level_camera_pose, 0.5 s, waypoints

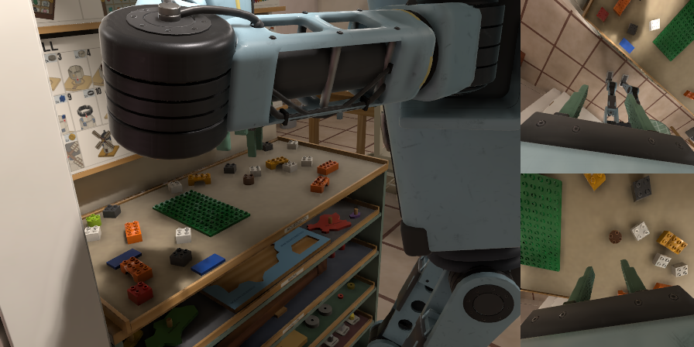R -31 379 1089, -1 100 0, 28 0 96, 47. L -52 197 637, 0 100 0, 30 0 95, 66. Base. Camera 1305, -2 38 92, 100 5 0
R492595522499600500528500596047 L487549409500600500530500595066 B500500500

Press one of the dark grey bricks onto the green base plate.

R474607554484599503517500599047 L466587427488599506537499593047
